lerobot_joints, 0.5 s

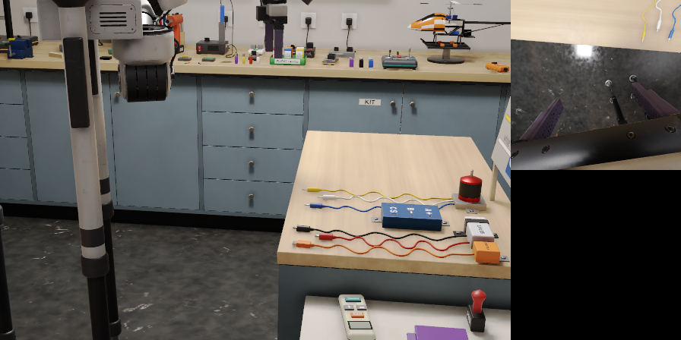R joints -95 108 66 108 -116 -106 -21, 576 247 320, 0 0 -100, 0 -100 0, 110. Torso joints 665. Camera 235 -1492 582, 16 94 -32, 99 -17 1
{"j1.pos": -94.7, "j2.pos": 108.2, "j3.pos": 66.0, "j4.pos": 108.1, "j5.pos": -115.7, "j6.pos": -105.6, "j7.pos": -20.9, "grip.pos": 100, "t1.pos": 664.8}

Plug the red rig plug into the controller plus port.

{"j1.pos": -93.4, "j2.pos": 107.9, "j3.pos": 65.5, "j4.pos": 111.9, "j5.pos": -116.5, "j6.pos": -104.5, "j7.pos": -24.3, "grip.pos": 100, "t1.pos": 664.7}
